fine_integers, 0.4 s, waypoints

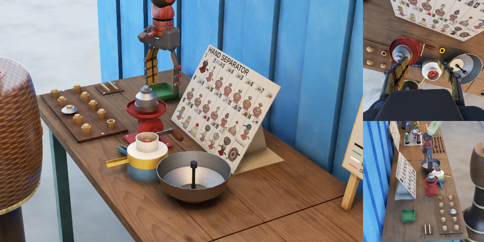R 597 16 232, 0 -1 -100, 37 -93 1, 86. Camera -122 -1538 956, 40 80 -45, 90 -44 1
59683,1624,23176,30790,5940,3,8586

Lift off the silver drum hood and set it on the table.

57469,9257,22180,31362,822,-90,8777
